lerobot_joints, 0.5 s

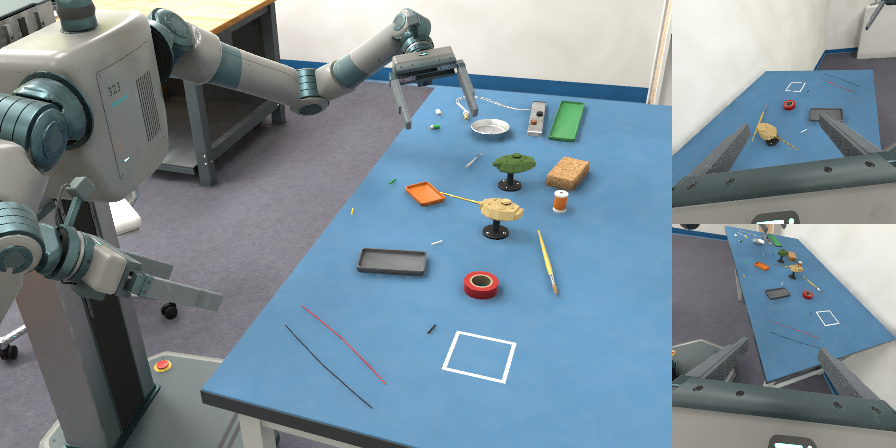R joints -9 48 49 141 -77 95 -24, 378 -361 201, 49 61 -62, 83 -55 11, 128. L joints 39 45 -11 100 97 -77 137, 661 267 217, 37 -81 -46, -92 -37 -9, 128. Torso joints 651. Base. Camera 823 -1100 787, -24 82 -51, 97 25 -5
{"right_j1.pos": -9.0, "right_j2.pos": 47.7, "right_j3.pos": 49.3, "right_j4.pos": 140.7, "right_j5.pos": -76.6, "right_j6.pos": 94.6, "right_j7.pos": -24.0, "right_grip.pos": 100, "left_j1.pos": 39.3, "left_j2.pos": 45.4, "left_j3.pos": -11.3, "left_j4.pos": 99.8, "left_j5.pos": 97.4, "left_j6.pos": -77.5, "left_j7.pos": 137.5, "left_grip.pos": 100, "t1.pos": 651.5, "forward.pos": 0.0, "left.pos": 0.0, "turn_left.pos": 0.0}

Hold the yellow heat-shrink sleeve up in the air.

{"right_j1.pos": -8.9, "right_j2.pos": 47.8, "right_j3.pos": 49.2, "right_j4.pos": 141.0, "right_j5.pos": -76.5, "right_j6.pos": 94.5, "right_j7.pos": -23.7, "right_grip.pos": 100, "left_j1.pos": 39.1, "left_j2.pos": 45.5, "left_j3.pos": -11.1, "left_j4.pos": 99.8, "left_j5.pos": 97.6, "left_j6.pos": -77.5, "left_j7.pos": 137.3, "left_grip.pos": 100, "t1.pos": 651.5, "forward.pos": 34.2, "left.pos": -129.5, "turn_left.pos": 8.0}
